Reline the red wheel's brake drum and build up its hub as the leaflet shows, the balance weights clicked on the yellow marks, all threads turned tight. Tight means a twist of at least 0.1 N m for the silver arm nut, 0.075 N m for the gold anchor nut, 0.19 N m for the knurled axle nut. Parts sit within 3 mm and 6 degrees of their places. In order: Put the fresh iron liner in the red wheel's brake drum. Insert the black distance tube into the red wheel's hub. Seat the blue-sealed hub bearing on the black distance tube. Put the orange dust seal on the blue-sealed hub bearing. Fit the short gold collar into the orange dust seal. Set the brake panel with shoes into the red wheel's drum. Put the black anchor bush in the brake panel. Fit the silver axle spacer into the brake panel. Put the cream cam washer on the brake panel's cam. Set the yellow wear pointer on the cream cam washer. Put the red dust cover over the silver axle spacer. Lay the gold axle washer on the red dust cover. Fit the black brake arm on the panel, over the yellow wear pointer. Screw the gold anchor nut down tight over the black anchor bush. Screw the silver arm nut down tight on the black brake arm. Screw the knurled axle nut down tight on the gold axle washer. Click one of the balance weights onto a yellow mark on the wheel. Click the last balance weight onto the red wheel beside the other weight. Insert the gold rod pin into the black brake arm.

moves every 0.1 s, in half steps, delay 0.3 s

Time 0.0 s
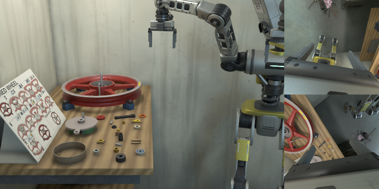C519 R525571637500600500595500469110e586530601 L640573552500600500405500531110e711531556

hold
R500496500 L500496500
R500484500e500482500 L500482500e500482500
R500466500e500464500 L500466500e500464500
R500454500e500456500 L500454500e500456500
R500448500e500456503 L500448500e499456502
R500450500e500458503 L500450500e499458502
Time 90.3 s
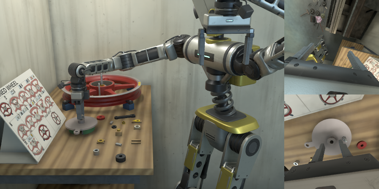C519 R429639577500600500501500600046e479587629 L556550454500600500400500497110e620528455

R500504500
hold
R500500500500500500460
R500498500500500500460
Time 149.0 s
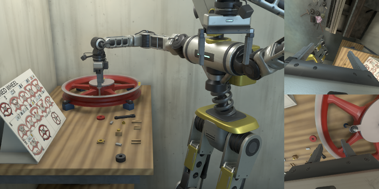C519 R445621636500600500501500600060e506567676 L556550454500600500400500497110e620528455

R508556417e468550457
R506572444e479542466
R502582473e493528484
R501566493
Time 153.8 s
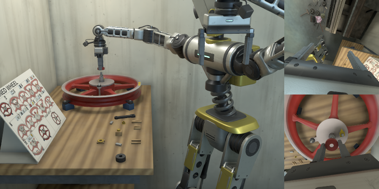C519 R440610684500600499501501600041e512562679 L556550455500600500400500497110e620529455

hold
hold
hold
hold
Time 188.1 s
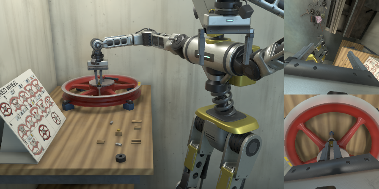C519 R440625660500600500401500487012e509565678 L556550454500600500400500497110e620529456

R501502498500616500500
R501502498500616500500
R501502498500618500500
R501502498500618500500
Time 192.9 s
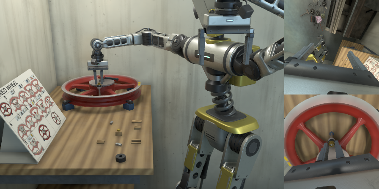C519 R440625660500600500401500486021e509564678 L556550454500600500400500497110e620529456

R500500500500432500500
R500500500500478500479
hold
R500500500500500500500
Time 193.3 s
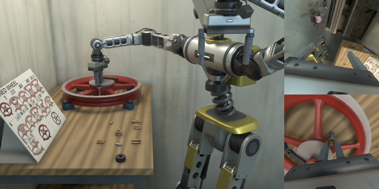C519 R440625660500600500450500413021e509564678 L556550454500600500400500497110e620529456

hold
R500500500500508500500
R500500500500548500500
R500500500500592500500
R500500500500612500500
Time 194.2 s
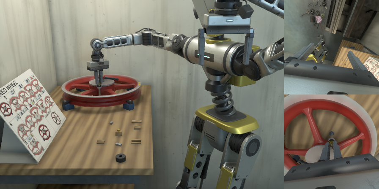C519 R440625660500600500413500451012e509564678 L556550454500600500400500497110e620529456

R500500500500614500500
R500500500500616500500
R500500500500616500500
R500500500500614500500
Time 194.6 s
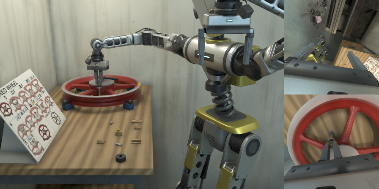C519 R440625660500600500406500535012e509564678 L556550454500600500400500497110e620529456

R500500500500614500500
R500500500500614500500
R500500500500614500500
R500500500500616500500
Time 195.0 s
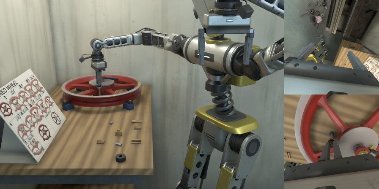C519 R440625660500600500466500594012e509564678 L556550454500600500400500497110e620529456

R500500500500616500500
R500500500500614500500
R500500500500614500500
R500500500500614500500
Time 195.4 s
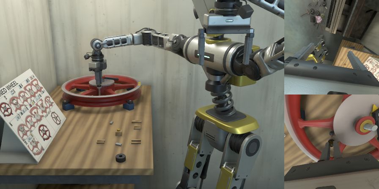C519 R440625660500600500541500591012e509564678 L556550454500600500400500497110e620529456

R500500500500614500500
R500500500500616500500
R500500500500616500500
R500500500500614500500
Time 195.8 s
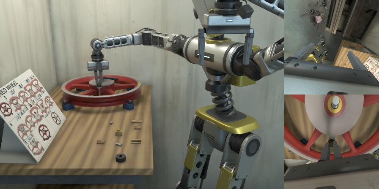C519 R440625660500600500596500528012e509564678 L556550454500600500400500497110e620529456

R500500500500606500500
R500500500500566500500
R500500500500524500500
hold
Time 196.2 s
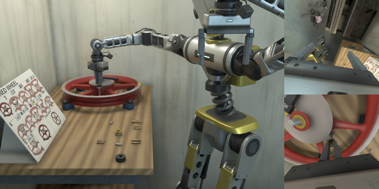C519 R440625660500600500576500435012e509564678 L556550454500600500400500497110e620529456

hold
R500500500500498500510
R500500500500498500509
hold
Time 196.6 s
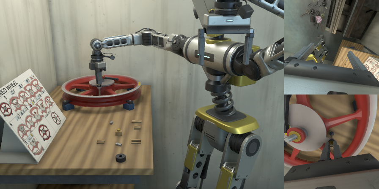C519 R440625660500600500554500416012e509564678 L556550454500600500400500497110e620529456

hold
R500500500500492500500
R500500500500452500500
R500500500500410500500
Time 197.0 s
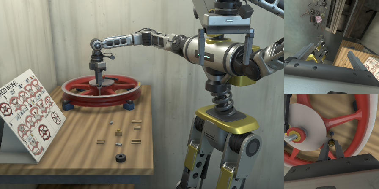C519 R440625660500600500554500416021e509564678 L556550454500600500400500497110e620529456

R500500500500390500500
R500500500500386500500
R500500500500384500500
R500500500500384500500
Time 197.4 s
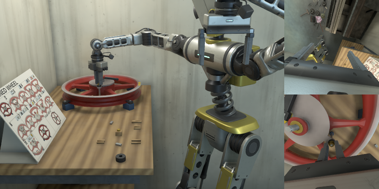C519 R440625660500600500574500432021e509564678 L556550454500600500400500497110e620529456

R500500500500386500500
R500500500500386500500
R499500502500386500500
R499500502500386500500
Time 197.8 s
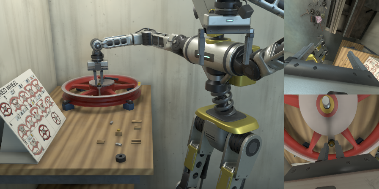C519 R440625660500600500599500513021e509564678 L556550454500600500400500497110e620529456

R500500500500386500500
R501500498500384500500
R500500500500384500500
R500500500500386500500
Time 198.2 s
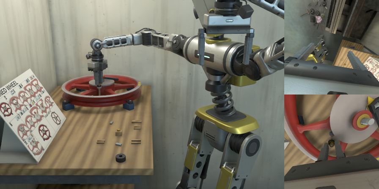C519 R439625660500600500555500584021e509564678 L556550454500600500400500497110e620529456

R500500500500386500500
R500500500500386500500
R500500500500386500500
R500500500500384500500
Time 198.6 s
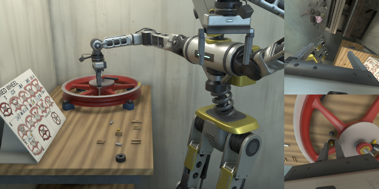C519 R440625660500600500471500596021e509564678 L556550454500600500400500497110e620529456

R500500500500384500500
R500500500500386500500
R500500500500386500500
R500500500500386500500
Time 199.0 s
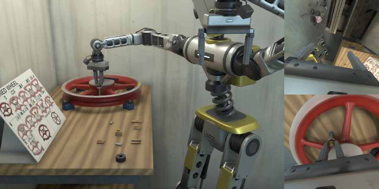C519 R440625660500600500408500539021e509564678 L556550454500600500400500497110e620529456

R500500500500386500500
R500500500500394500500
R500500500500434500500
R500500500501476498479
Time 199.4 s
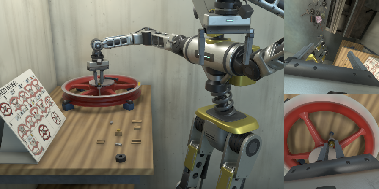C519 R439625660500600500411500455021e509564678 L556550454500600500400500497110e620529456

hold
hold
hold
R500500500499508502500
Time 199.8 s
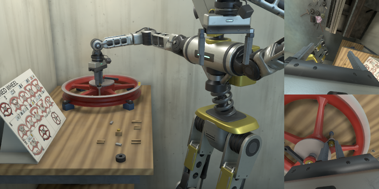C519 R440625660500600500454500411012e509564678 L556550454500600500400500497110e620529456

R500500500499548502500
R500500500500592500500
R500500500498612499500
R500500500500614500500
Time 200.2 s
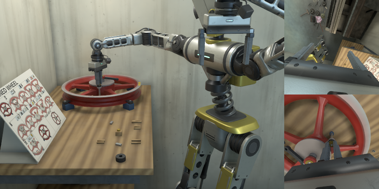C519 R440625660500600500452500412012e509564678 L556550454500600500400500497110e620529456

R500500500500614500500
R500500500500614500500
R500500500500616500500
R500500500500616500500
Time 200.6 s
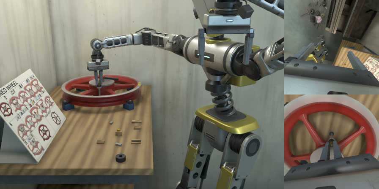C519 R440625660500600500405500470012e509564678 L556550454500600500400500497110e620529456

R500500500500614500500
R500500500500614500500
R500500500500616500500
R500500500500616500500
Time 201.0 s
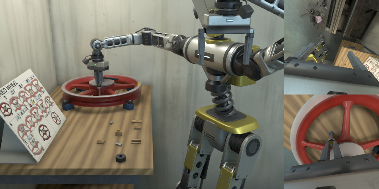C519 R440625660500600500411500545012e509564678 L556550454500600500400500497110e620529456

R500500500500614500500
R500500500500614500500
R500500500500616500500
R499500502500616500500
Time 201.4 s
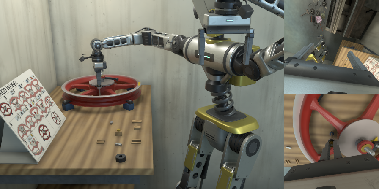C519 R440625660500600500488500599012e509564678 L556550454500600500400500497110e620529456

R499500502500614500500
R499500502500614500500
R500500500500616500500
R500500500500616500500
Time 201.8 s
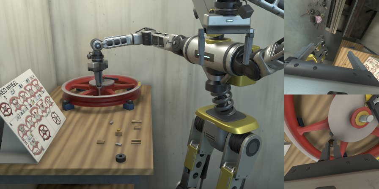C519 R440625660500600500568500573012e509564678 L556550454500600500400500497110e620529456

R500500500500614500500
R500500500500614500500
R499500502500614500500
R500500500500608500500
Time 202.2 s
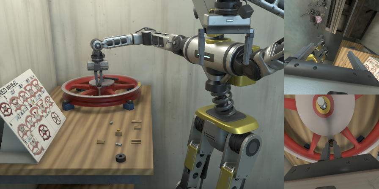C519 R440625660500600500600500495012e509564678 L556550454500600500400500497110e620529456

R500500500500568500500
hold
hold
hold
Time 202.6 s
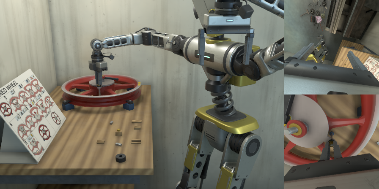C519 R440625660500600500562500422012e509564678 L556550454500600500400500497110e620529456

R500500500500500500510
R500500500500500500509
hold
hold
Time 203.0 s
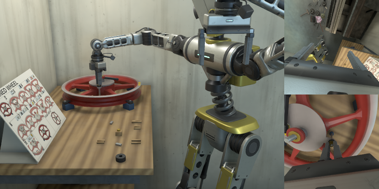C519 R440625660500600500554500416012e509564678 L556550454500600500400500497110e620529456

R500500500500474500500
R500500500500428500500
R500500500500396500500
R500500500500386500500
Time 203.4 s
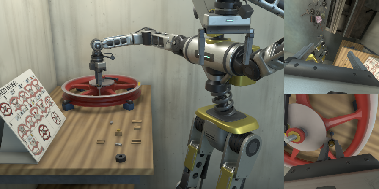C519 R440625660500600500556500417021e509564678 L556550454500600500400500497110e620529456

R500500500500386500500
R500500500500386500500
R500500500500386500500
R500500500500384500500
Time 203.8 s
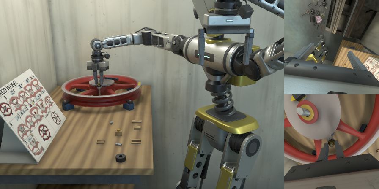C519 R440625660500600500598500479021e509564678 L556550454500600500400500497110e620529456

R500500500500384500500
R500502500500386500500
R500502500500386500500
R500500500500386500500
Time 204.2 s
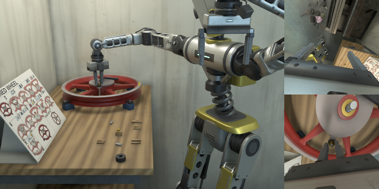C519 R440625660500600500579500562021e509564678 L556550454500600500400500497110e620529456

R500500500500386500500
R500500500499384502500
R500500500499384502500
R500500500500386500500
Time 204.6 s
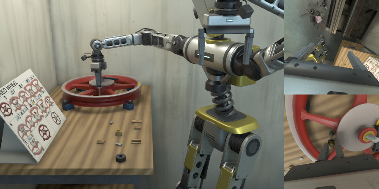C519 R440625660501600500504500600021e509564678 L556550454500600500400500497110e620529456

R500500500500386500500
R500500500500386500500
R500500500500386500500
R500500500500384500500
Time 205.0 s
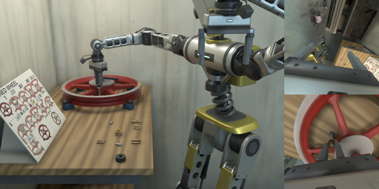C519 R440626660500600500433500575021e509564678 L556550454500600500400500497110e620529456

R500500500500384500500
R500500500500386500500
R500500500500386500500
R500500500500386500500
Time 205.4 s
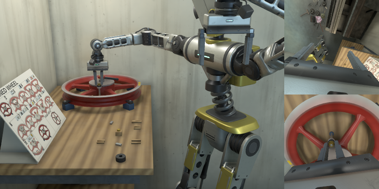C519 R440626660500600500401500486021e509564678 L556550454500600500400500497110e620529456

R500500500500412500500
R500500500500458500500
R500500500500488500479
hold
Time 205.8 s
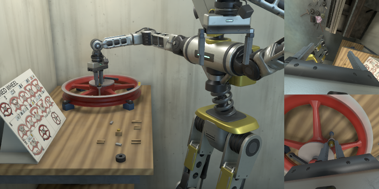C519 R439626660500600500445500417021e509564678 L556550454500600500400500497110e620529456

hold
hold
R500500500500528500500
R500500500500574500500
R500500500500604500500
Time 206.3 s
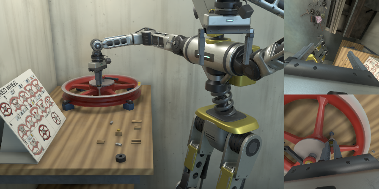C519 R440626660500600500454500411012e509564678 L556550454500600500400500497110e620529456

R500500500500612500500
R500500500500614500500
R500500500500616500500
R500500500500616500500
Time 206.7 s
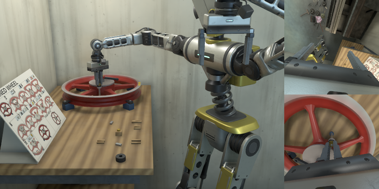C519 R440626660500600500419500442012e509564678 L556550454500600500400500497110e620529456

R500500500500614500500
R500500500500614500500
R500500500500616500500
R500500500500616500500
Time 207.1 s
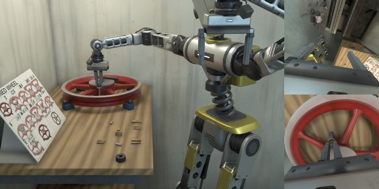C519 R440626660500600500403500525012e509564678 L556550454500600500400500497110e620529456

R500500500500614500500
R500500500500614500500
R500500500500614500500
R500500500500614500500
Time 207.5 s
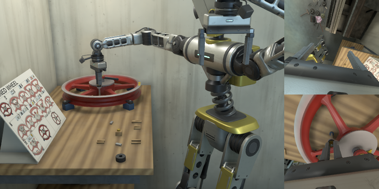C519 R440626660500600500447500585012e509563678 L556550454500600500400500497110e620529456

R499500502500616500500
R499500502500616500500
R499500502500614500500
R500500500500614500500
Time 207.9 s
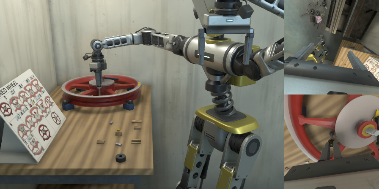C519 R440626660500600500541500591012e509563678 L556550454500600500400500497110e620529456

R500500500500616500500
R500500500500616500500
R499500502500614500500
R499500502500614500500
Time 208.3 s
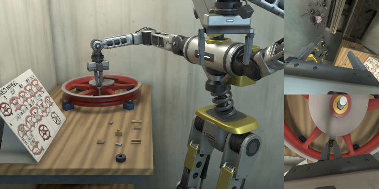C519 R440626660500600500593500538012e509563678 L556550454500600500400500497110e620529456

R500500500500616500500
R500500500500590500500
R500500500500542500500
R500500500500510500500
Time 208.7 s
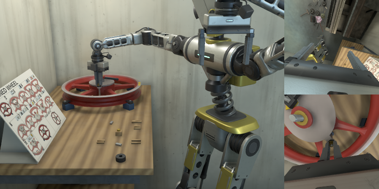C519 R440626660500600500583500444012e509563678 L556550454500600500400500497110e620529456

hold
hold
R500500500500500500510
R500500500500500500509
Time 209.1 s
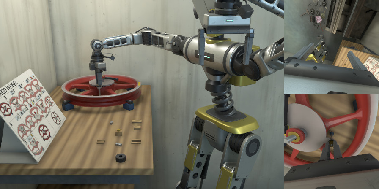C519 R440626660500600500553500415012e509563678 L556550454500600500400500497110e620529456

hold
hold
R500500500500474500500
R500500500500428500500
R500500500500396500500
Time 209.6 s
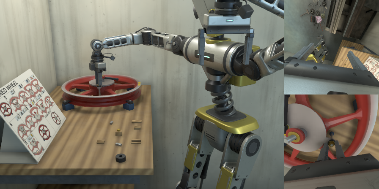C519 R440626660500600500553500415022e509563678 L556550454500600500400500497110e620529456

R500500500500386500500
R500500500500386500500
R500500500500386500500
R500500500500384500500
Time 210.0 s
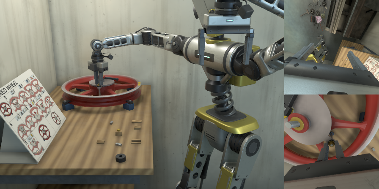C519 R439626660500600500586500449021e509563678 L556550454500600500400500497110e620529456

R500500500500384500500
R500500500500386500500
R500500500500386500500
R500500500500386500500
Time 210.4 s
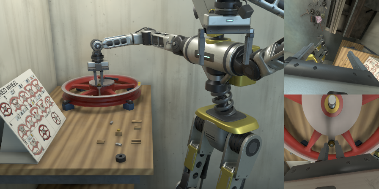C519 R440626660500600500594500533021e509563678 L556550454500600500400500497110e620529456

R500500500500386500500
R500500500500384500500
R498500499499384502500
R500500500499386502500
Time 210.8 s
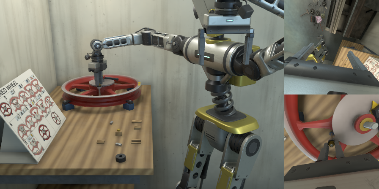C519 R440626660500600500536500593021e509564678 L556550454500600500400500497110e620529456

R500500500500386500500
R500500500500386500500
R500500500500386500500
R500500500500384500500
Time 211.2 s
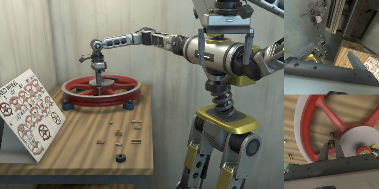C519 R439626660500600499461500592021e509563678 L556550454500600500400500497110e620529456

R500500500500384500500
R500500500500386500500
R500500500500386500500
R500500500500386500500
